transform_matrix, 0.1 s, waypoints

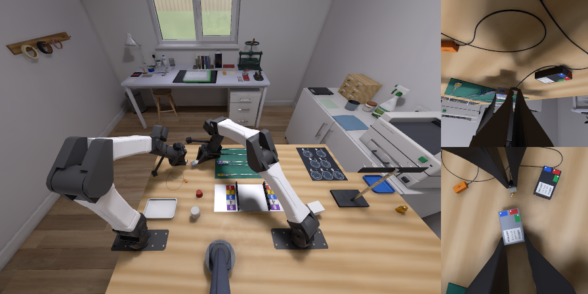R 413 112 909, -20 42 -89, 92 40 -1, 24. L 390 186 912, 29 -63 -72, 91 41 1, 7. Camera -79 -1 1517, 70 -1 -72, -1 -100 0
right matrix: -0.352 0.916 -0.195 0.413 0.816 0.402 0.416 0.112 0.459 -0.013 -0.888 0.909; gripper: 0.024
left matrix: -0.289 0.911 0.293 0.390 0.661 0.411 -0.628 0.186 -0.693 0.013 -0.721 0.912; gripper: 0.007

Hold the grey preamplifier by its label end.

right matrix: -0.351 0.915 -0.198 0.413 0.816 0.403 0.414 0.112 0.459 -0.016 -0.888 0.908; gripper: 0.015
left matrix: -0.290 0.912 0.291 0.390 0.662 0.410 -0.627 0.185 -0.691 0.011 -0.723 0.912; gripper: 0.002
